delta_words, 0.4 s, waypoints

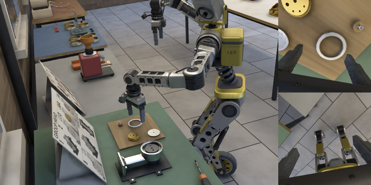R 59 579 1766, 0 100 0, 28 0 96, 110. L -90 807 1315, 0 100 0, -62 0 78, 86. Base. Camera 1709, -4 46 89, 100 10 0

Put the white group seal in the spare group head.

R right 0 L left 5 down 1 away 3 tipaway 0 B500500500
